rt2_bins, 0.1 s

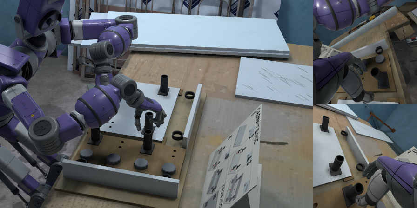R 575 -122 925, 0 0 -100, 77 64 0, 56, tips 15 11 124, 24 82 125, 6 82 125, -10 40 66. L 391 -84 925, 0 0 -100, -42 91 0, 56, tips 15 -11 124, 24 -82 125, 6 -82 125, -10 -40 66. Base. Camera 854 -1510 1941, -15 82 -55, 98 21 5

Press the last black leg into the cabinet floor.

0 128 128 128 128 128 128 107 128 128 128 128 128 128 128 128 128 128 128 128 124 118 128 128 128 128 105 128 128 128 128 128 128 128 128 128 128 128 128 128 128 128
